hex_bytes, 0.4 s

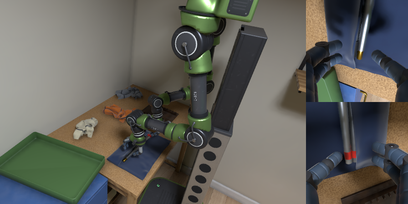R 83 864 1031, -30 94 17, -81 -35 47, 46, tips 0 -32 146, 12 31 147, -12 31 147. L -20 863 850, -30 94 17, 82 35 -46, 45, tips 0 32 145, 12 -31 147, -12 -30 147. Base. Camera 939, 7 52 85, 99 -13 0

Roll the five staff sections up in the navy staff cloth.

8048107C98447F97FBA328008008008008008008008008007FB7F77C97C27F8802A42800800800800800800800800800800800800
